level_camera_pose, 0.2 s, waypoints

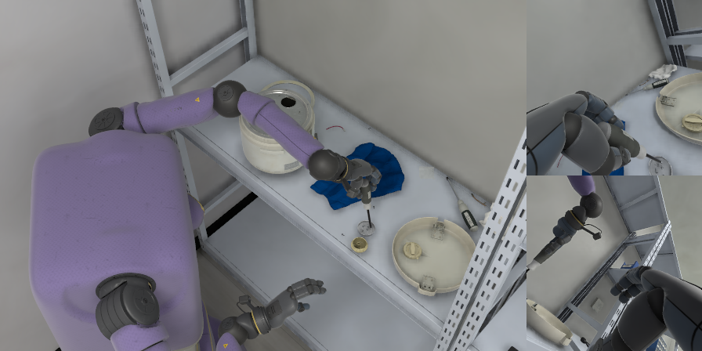R 40 1323 667, 87 42 27, 40 -91 12, 68, tips 17 -2 106, 26 82 106, 7 82 106. L 188 1261 935, 16 99 -4, -74 9 -66, 21, tips 16 -21 105, 26 -58 106, 7 -58 106. Camera 1445, -4 79 62, 100 6 0
R510831417587542527540409512068t500500500i500500500m500500500 L547815484516599496426509434021t500500500i500500500m500500500

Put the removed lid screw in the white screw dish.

R510831417587542528540409513069t500499500 L546810482515599496426509434006t505464484i500524488m500513496
